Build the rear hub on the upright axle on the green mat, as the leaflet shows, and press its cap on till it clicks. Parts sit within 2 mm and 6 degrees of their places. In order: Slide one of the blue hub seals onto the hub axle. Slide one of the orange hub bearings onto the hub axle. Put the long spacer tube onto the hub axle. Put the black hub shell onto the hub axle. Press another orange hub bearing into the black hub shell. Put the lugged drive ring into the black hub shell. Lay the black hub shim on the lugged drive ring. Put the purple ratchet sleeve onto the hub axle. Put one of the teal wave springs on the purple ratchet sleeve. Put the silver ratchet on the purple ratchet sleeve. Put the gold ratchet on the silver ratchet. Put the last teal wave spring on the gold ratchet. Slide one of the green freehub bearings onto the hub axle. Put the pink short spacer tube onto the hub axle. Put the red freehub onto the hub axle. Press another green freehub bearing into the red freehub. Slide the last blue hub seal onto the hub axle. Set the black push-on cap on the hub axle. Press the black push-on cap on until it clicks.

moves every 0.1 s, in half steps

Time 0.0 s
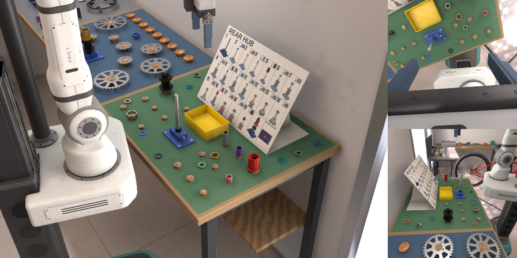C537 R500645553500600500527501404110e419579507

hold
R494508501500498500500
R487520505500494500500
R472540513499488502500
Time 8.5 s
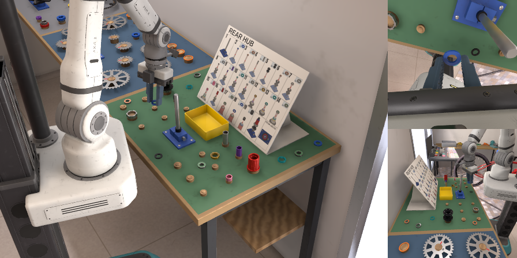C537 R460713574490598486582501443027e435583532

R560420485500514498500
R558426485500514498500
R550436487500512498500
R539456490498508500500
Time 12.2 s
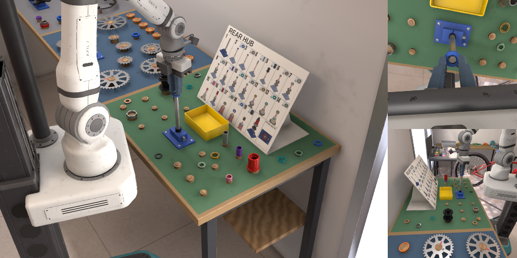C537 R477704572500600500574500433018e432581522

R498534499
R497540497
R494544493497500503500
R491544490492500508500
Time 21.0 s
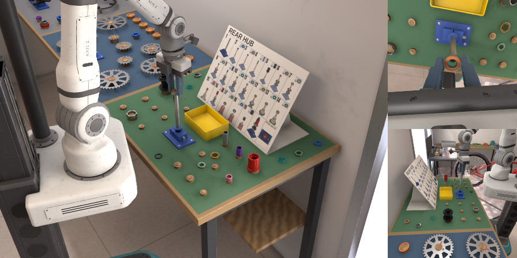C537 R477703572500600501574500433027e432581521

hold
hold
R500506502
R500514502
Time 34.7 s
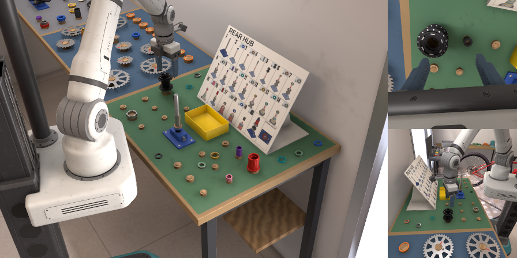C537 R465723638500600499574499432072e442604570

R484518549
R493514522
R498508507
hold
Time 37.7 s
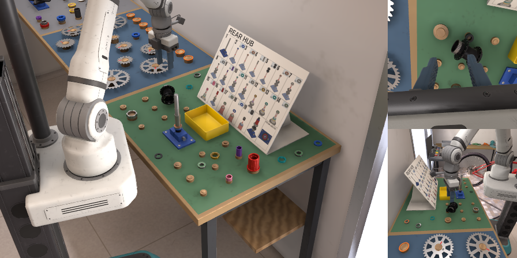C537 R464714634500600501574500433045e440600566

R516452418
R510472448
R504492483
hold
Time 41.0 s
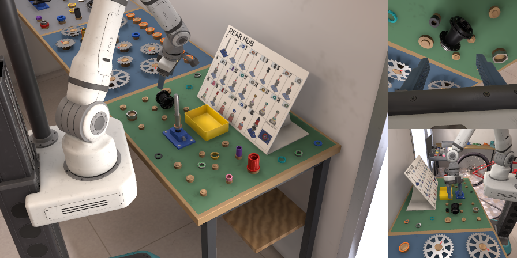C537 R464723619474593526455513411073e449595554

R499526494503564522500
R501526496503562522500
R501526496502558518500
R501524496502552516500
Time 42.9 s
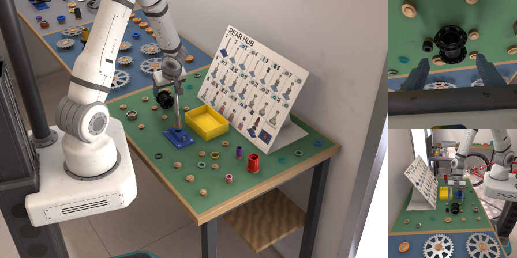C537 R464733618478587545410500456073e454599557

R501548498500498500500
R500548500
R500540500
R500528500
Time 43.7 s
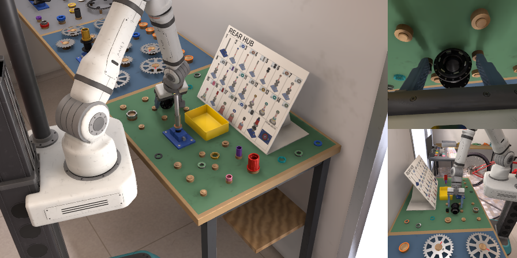C537 R465746617477587544411500455073e460607564

R500500500500500500472
hold
hold
hold
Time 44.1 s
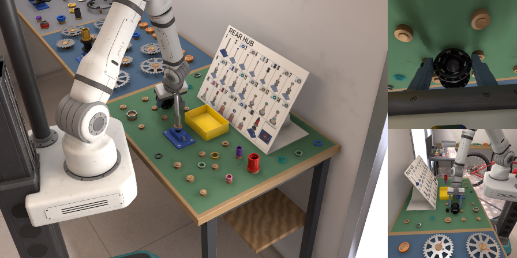C537 R465746617477587544411500455058e460607564

hold
hold
R500498498
R500484498
R500466500
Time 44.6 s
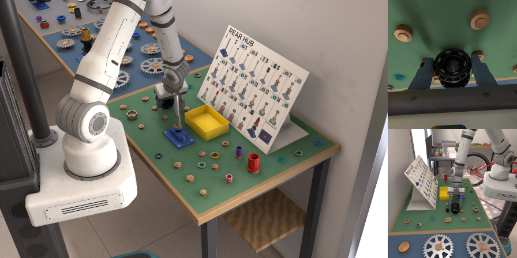C537 R465745617477587544411500455057e459607563

R500444500493498496500
R500432500483498492500
R502444500476498487500
R503464497473500484500
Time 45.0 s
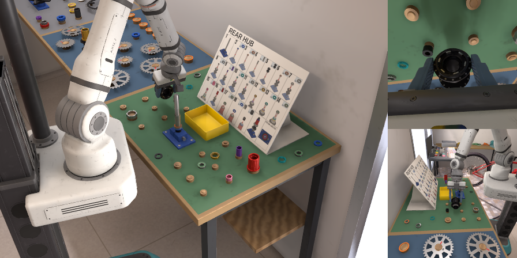C537 R465733617481592535411500454057e451598557

R506478499468500481500
R506480499467498482500
R507482496466498480500
R509484496466498480500
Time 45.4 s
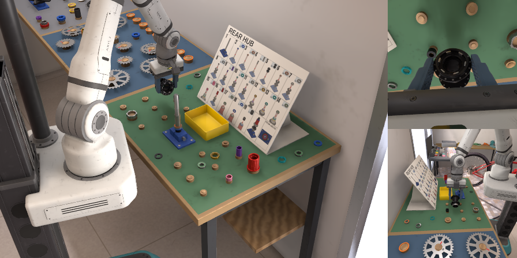C537 R466729617494599513412501452057e445596558

R507484496466500478500
R507486496464500478500
R507490496464498478500
R507492496466498480500
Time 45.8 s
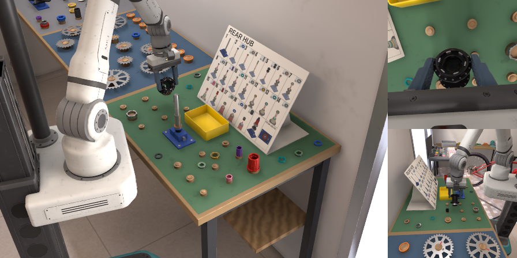C537 R467726616507599491413502451057e441599564

R507494496466498480500
R505496497466498480500
R505502497464498480500
R505506495464498480500
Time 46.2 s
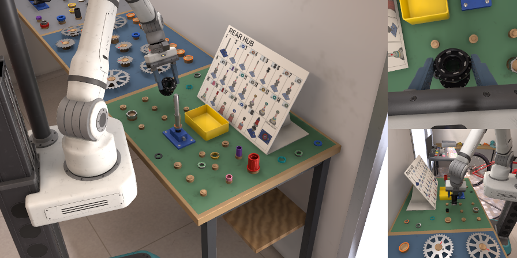C537 R468726615523591464414502449057e438606573

R505508495464498480500
R503512497466498480500
R503516497466498480500
R503520495466498480500
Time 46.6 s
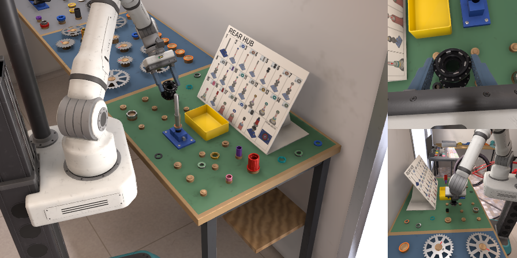C537 R469728614536574444415501447057e436617584

R503524495466498480500
R503528495468498481500
R503526497474498486500
R501520498481498490500
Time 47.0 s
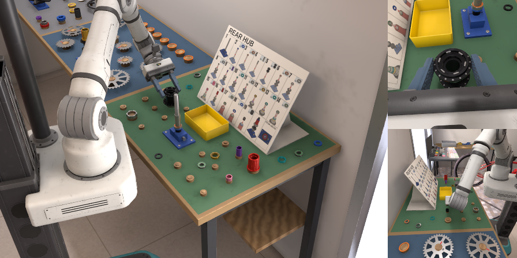C537 R470734613545555430416500446057e434631594

R500510498490500494500
R500504498495500497500
hold
hold
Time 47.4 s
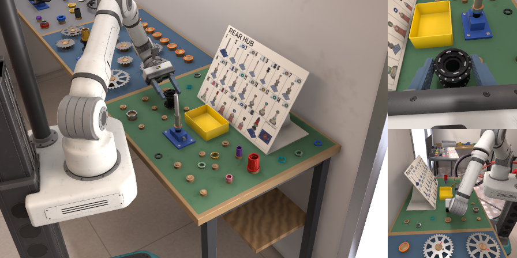C537 R470735613547550427416500446057e434635596

R500498500
hold
hold
R502500500
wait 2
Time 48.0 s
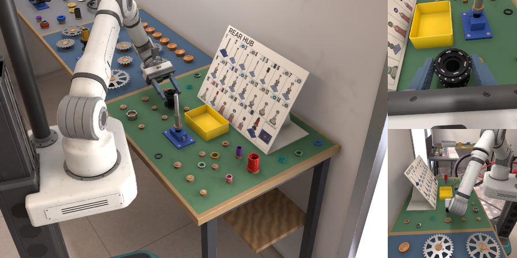C537 R470735613547550427416500446057e434635596

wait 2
R500502498
R500506498
R500508500
R500508502
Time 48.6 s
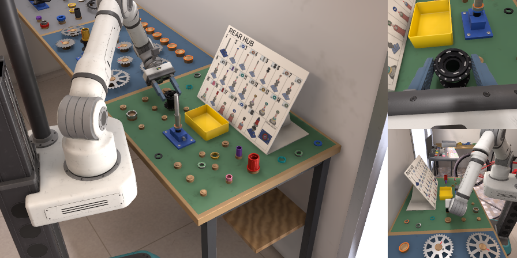C537 R470736613547550427416500446057e434636596

R500508500
R500506500
R500498500
hold
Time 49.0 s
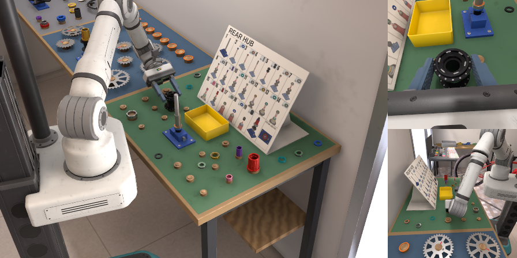C537 R470737613547550427416500446057e434636597

hold
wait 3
R500500500500500500517
hold
hold
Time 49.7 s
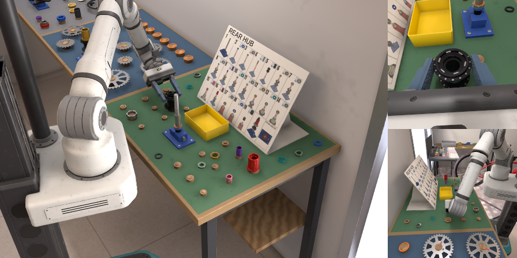C537 R470737613547550427416500446057e434636597

hold
hold
hold
hold
R498492499
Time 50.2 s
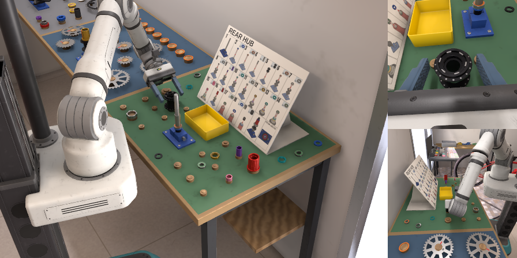C537 R470737613547550427416500446074e434636597

R498480499
R500464500507498504500
R502452500518496514500
R502456500529492526500
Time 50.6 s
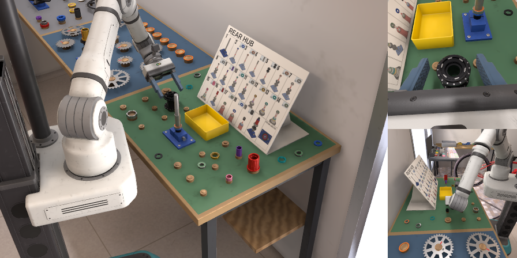C537 R470731613545556431417499445074e434628592

R500472498539488533500
R500486500547486540500
R498490500550486541497
R497494503550486541500
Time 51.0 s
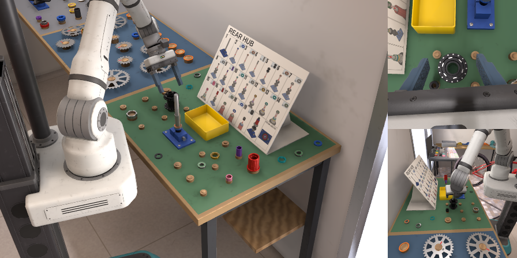C537 R470727613532584457423496436074e437609577

R495498505550486541500
R495502505545486540500
R493508506542488535500
R493512506532490527500
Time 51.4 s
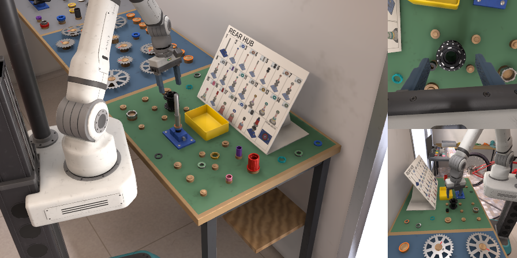C537 R469727614509599489430498428071e442599563

R497510505521494517500
R499506502513496509500
hold
hold
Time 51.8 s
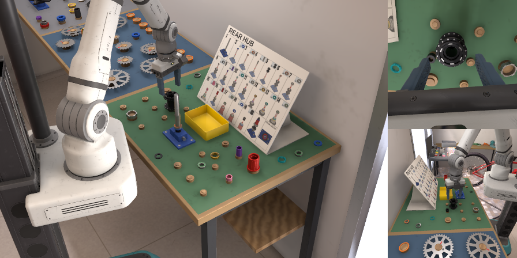C537 R469729615501600500433501426071e444598560

R500500500
hold
hold
R502510500
R502520501
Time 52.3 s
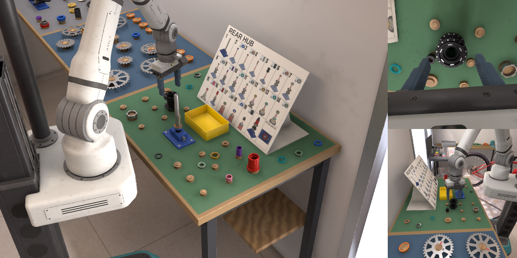C537 R469729615501600500433501426071e444598561

R502530501
R502534500
R501530498
R500524500
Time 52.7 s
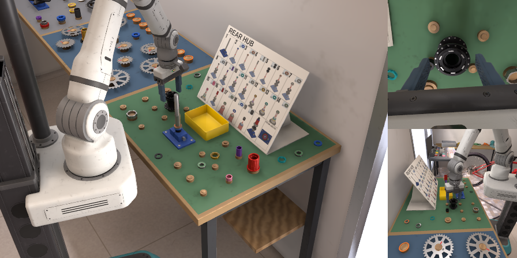C537 R469736615501600500433501426071e446601565

R500514500
hold
hold
R500498500500500502475
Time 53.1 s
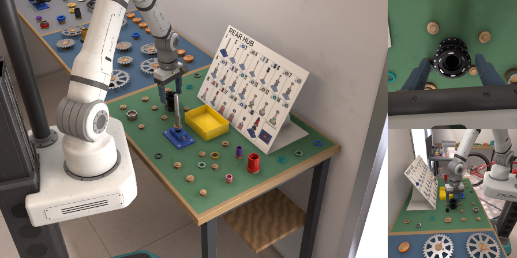C537 R469737615501600500433501426071e447602566

hold
R500500500
hold
hold
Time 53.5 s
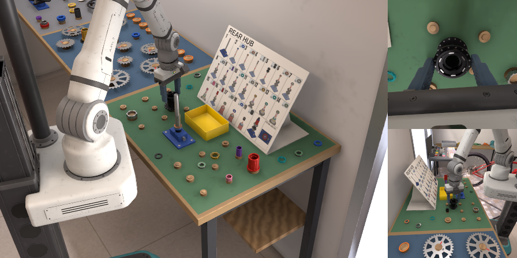C537 R469737615500600500433500426057e447602566

hold
R498498500
R500486498
R501468496
R503442481
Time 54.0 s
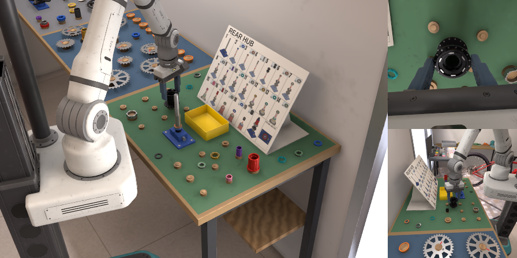C537 R469733614500600500433500426057e446601564

R506420466
R508408451
R510406442
R513406437
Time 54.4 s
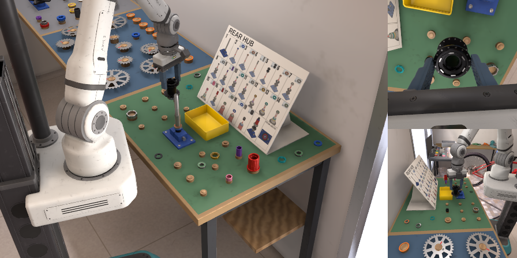C537 R471715604500600501433501426057e441590548

R513406437
R511406435
R511406437
R512410433
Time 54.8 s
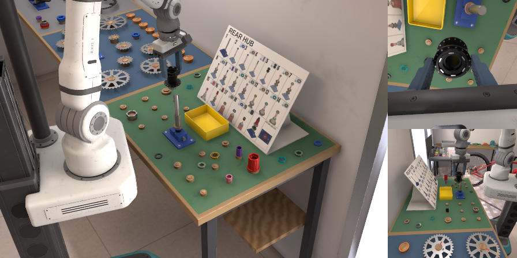C537 R474695591500600501433501426057e433582529

R513420429
R516454424
R516490424
R512514439
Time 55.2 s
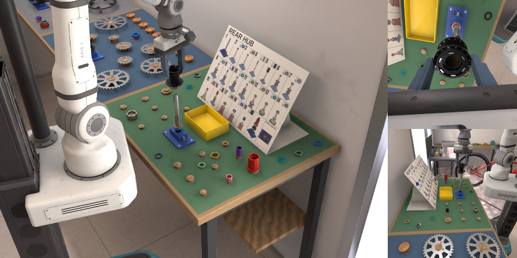C537 R477688575500600501433500426057e426579516

R507518461498500499500
R504512483
hold
hold
hold
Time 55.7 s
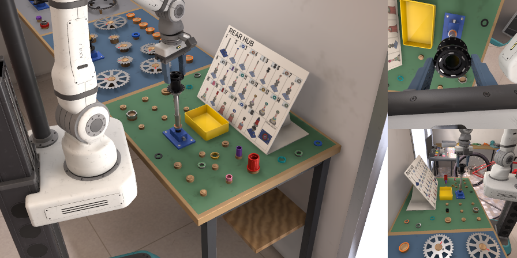C537 R478690572500600500433500426057e425579514

R500508500
R500520500
R498534500
R498544500
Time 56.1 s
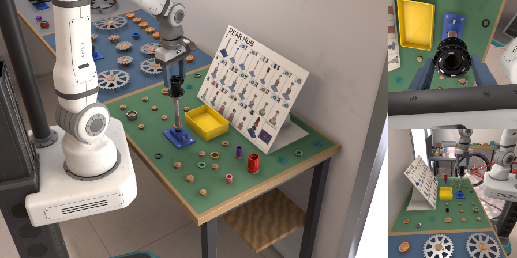C537 R477695572500600500433500426057e427580516

R500560500
R500574500
R500582502
R500584500
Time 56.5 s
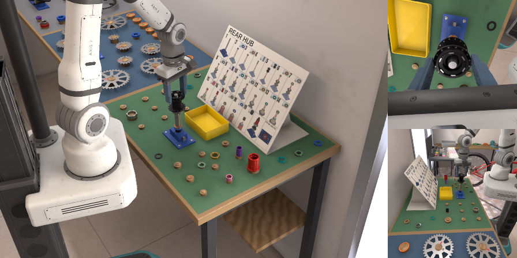C537 R477711572500600500433500426057e435582525

R500580500
R500574500
R500556500
R500536500
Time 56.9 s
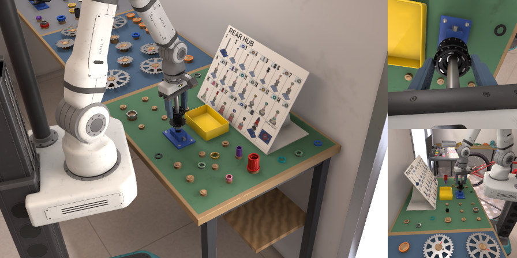C537 R477724572500600500433500426057e444586535

R500516500
hold
hold
R500500500
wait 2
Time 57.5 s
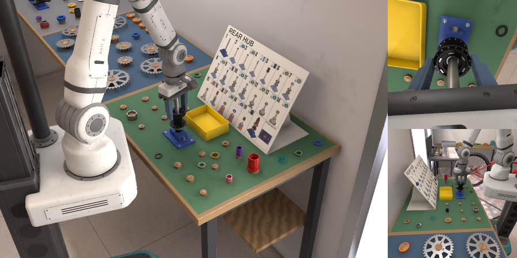C537 R478726572501600500433500426057e445587536

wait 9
R500500500500500500510
R500500500500500500509
hold
hold
R500498500
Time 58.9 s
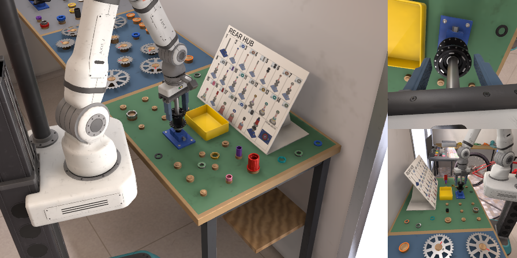C537 R478726572501600500433500426066e446587536

R500490500
R497480503
R487474514
R474478529
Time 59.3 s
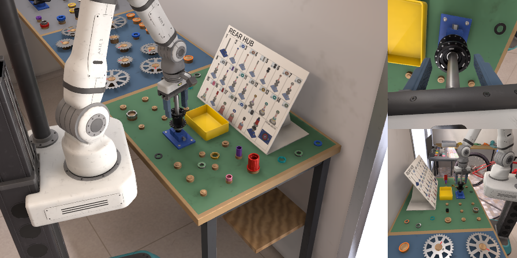C537 R476722573501600500433500426066e443586534

R477490557500494500500
R488504583500486498476
R508516599499480496500
R524518603499478494500
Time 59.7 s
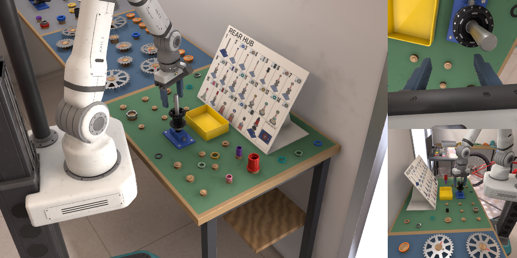C537 R474722588502600499439501421064e443588543

R534518603499476494500
R536518604499474496500
R536520604499474496500
R538518602499474494500
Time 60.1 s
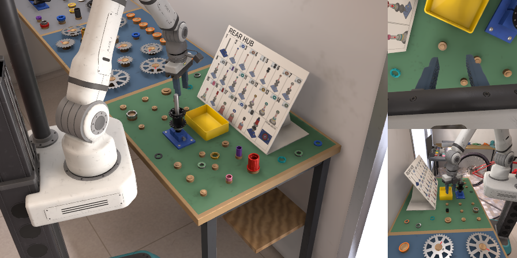C537 R481726610506600498454501411042e448597557

R538518602499474494500
R536518602499476494500
R536518602500476494500
R536518602500474494500
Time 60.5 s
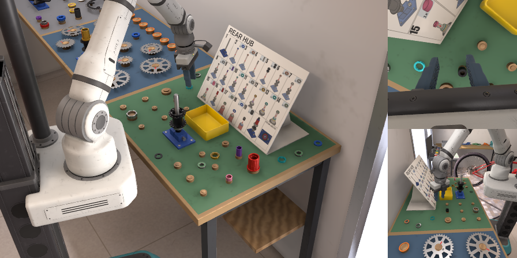C537 R489730631510599498471501404042e452609571

R536518602499474494500
R538518602499476494500
R538518602500476494500
R538518602500476494500
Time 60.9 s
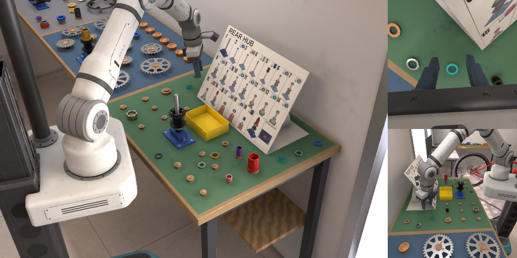C537 R496734653514599499489501401042e456624583

R542518601499476494500
R549518597499480494500
R560520582501486496500
R565522562
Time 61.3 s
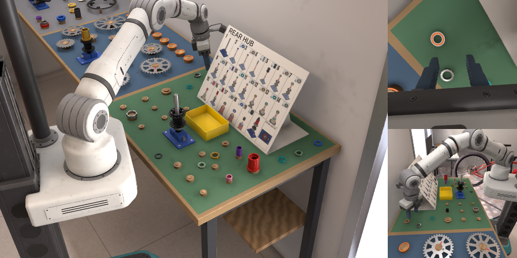C537 R504738671517599500503499400042e460647593

R550524537502498500500
R527526518
R508516506
hold
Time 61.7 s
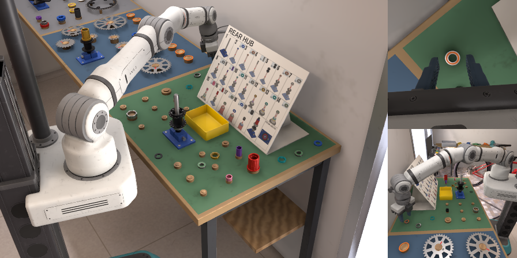C537 R513743677517599501505500400042e464662595

hold
hold
R500506500
R502514500
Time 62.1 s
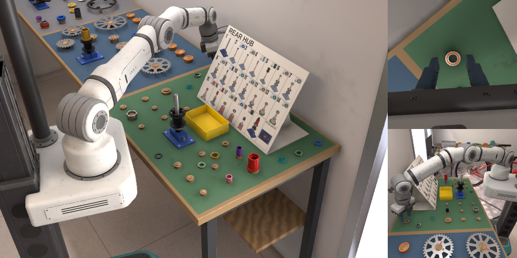C537 R513744677517598501505500400042e464662595

R502526500
R500528500
R500526500
R500520500
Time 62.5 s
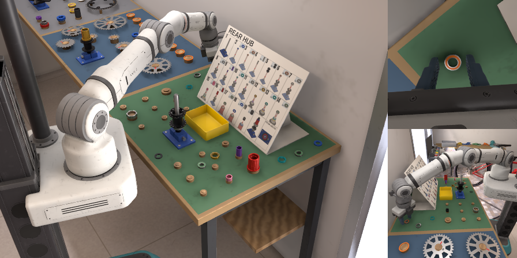C537 R513749677517598501505500400042e464666596

hold
R500502500
R500498500500500500478
hold
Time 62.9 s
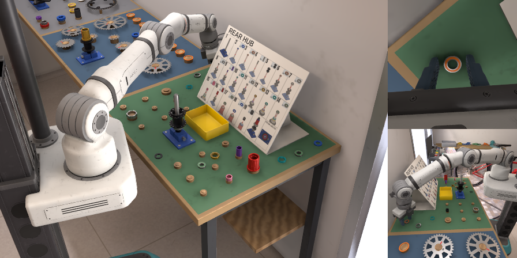C537 R513750677517598501505500400042e464667596

hold
hold
hold
hold
R498498500500500500493
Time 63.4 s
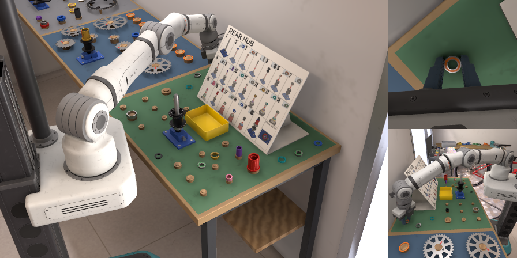C537 R513751677517598501505500400026e464667596

R498486499
R495472497500500500504
R484454487
R469444477500498500500
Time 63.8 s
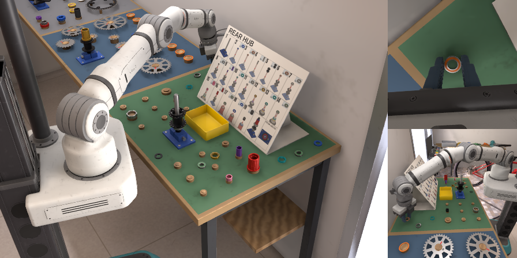C537 R511744676517598501505500400026e463660595

R458436455500494500500
R452440432500490500500
R456448414498484500500
R464456406498480500500
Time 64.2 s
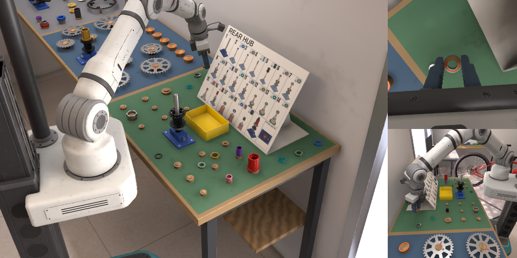C537 R502732662518598503514501401027e458633587

R471462402498478500500
R473462400499478502500
R473460400499476502500
R475460401498476500500
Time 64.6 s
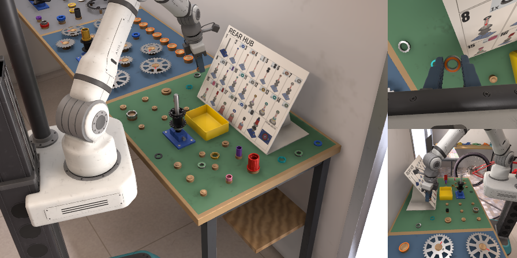C537 R497724641517598506530501405027e454612573

R475462401498476500500
R473462402498478500500
R473460402498478500500
R473460402498478500500
